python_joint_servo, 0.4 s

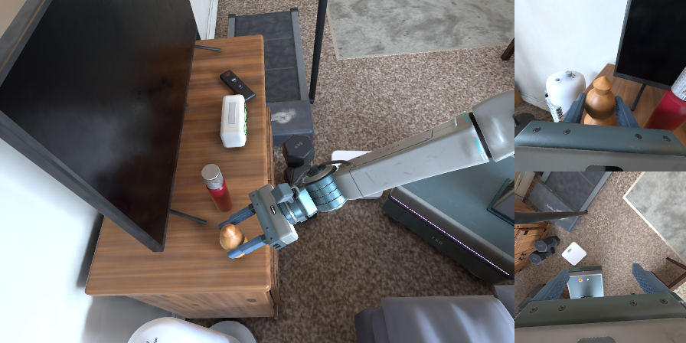R joints 47 0 67 0 -114 0, 725 -239 1084, 0 0 -100, 0 -100 0, 110. L joints 0 41 36 -73 -28 -41, 374 894 830, 40 86 -30, 91 -42 0, 49. Torso joints 930. Camera 160 956 1399, 42 -31 -85, -71 -70 -10
right.servo_j([0.824, 0.001, 1.167, 0.000, -1.990, -0.001])
right.gripper.move(0.110)
left.servo_j([0.005, 0.723, 0.624, -1.267, -0.487, -0.709])
left.gripper.move(0.049)
torso.move(0.930)

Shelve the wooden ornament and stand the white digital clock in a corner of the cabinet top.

right.servo_j([0.826, 0.002, 1.162, 0.001, -1.987, -0.001])
left.servo_j([-0.257, 0.706, 1.120, -0.916, -0.722, -1.040])
left.gripper.move(0.039)
